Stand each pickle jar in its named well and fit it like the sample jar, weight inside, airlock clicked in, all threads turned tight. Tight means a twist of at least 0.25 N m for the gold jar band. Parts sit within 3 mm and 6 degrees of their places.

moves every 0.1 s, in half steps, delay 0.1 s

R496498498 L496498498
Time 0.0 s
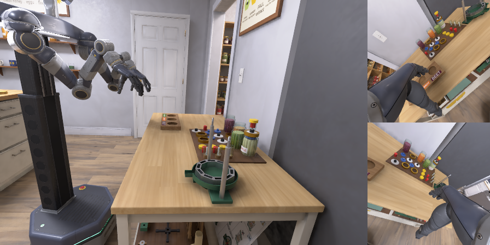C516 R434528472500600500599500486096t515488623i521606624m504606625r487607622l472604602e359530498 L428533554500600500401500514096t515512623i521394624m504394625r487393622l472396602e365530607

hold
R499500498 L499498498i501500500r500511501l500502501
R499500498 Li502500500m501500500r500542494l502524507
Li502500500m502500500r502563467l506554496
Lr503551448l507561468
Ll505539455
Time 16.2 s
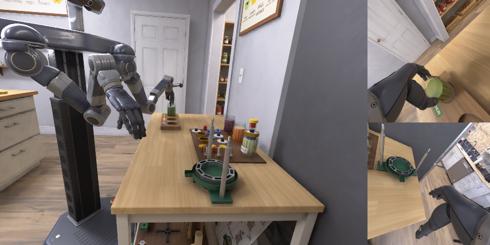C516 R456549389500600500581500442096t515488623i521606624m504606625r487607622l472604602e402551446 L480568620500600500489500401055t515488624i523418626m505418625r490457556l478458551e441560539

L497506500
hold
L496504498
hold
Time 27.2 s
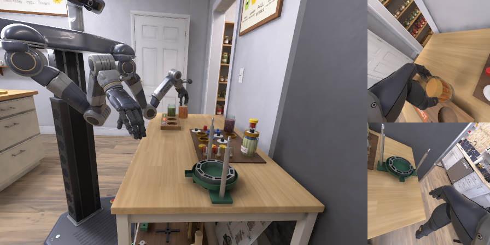C516 R456549389500600500581500442096t515488623i521606624m504606625r487607622l472604602e402551446 L501557574500600500456500410055t516488624i525419625m507418625r490457556l478458551e443565527

L431510558500480500500
L440510550500482500500
L450508540500484500500
L465508526500490500500
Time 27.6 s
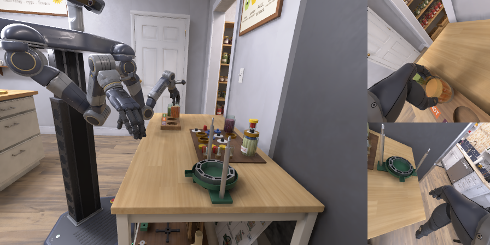C516 R456549389500600500581500442096t515488623i521606624m504606625r487607622l472604602e402551446 L487560586500600500470500405055t516488624i525419625m507418625r490457556l478458551e439566527

L477508517500494500500
L489504508
hold
hold
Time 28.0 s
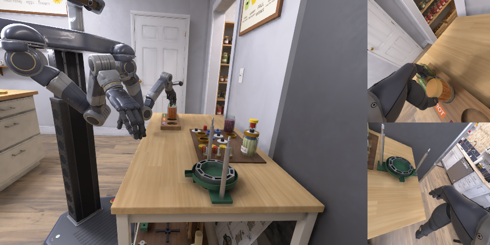C516 R456549389500600500581500442096t515488623i521606624m504606625r487607622l472604602e402551446 L483562589500600499474500403055t516488624i525419625m507418625r490457556l478458551e438567527

hold
L496494498
L496496498
L497502500
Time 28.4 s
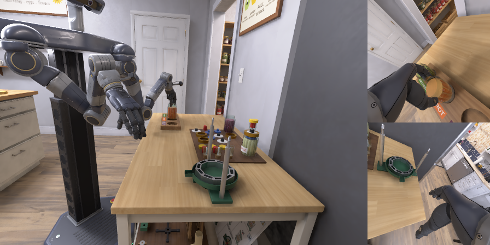C516 R456549389500600500581500442096t515488623i521606624m504606625r487607622l472604602e402551446 L483562589500600500474500403055t516488624i525419625m507418625r490457556l478458551e438567527

L496506501
L496506501
L497506500
L496506498
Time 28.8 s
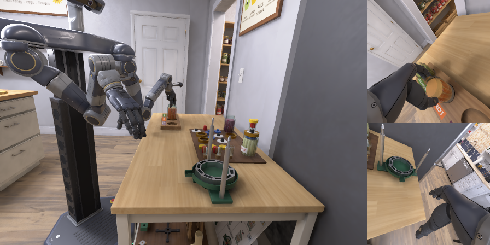C516 R456549389500600500581500442096t515488623i521606624m504606625r487607622l472604602e402551446 L483564589500600500474500403055t516488624i525419625m507418625r490457556l478458551e436568525

L496506498
L497506500
L497506500
L497506500
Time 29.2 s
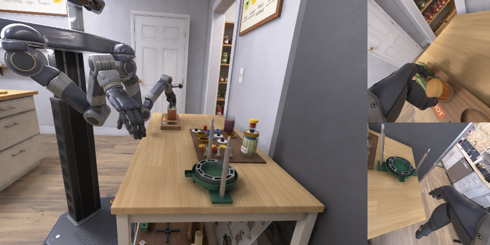C516 R456549389500600500581500442096t515488623i521606624m504606625r487607622l472604602e402551446 L483567589500600499474500403055t516488624i525419625m507418625r490457556l478458551e435568524

L497506500
L497506500
L496504498
L496502498
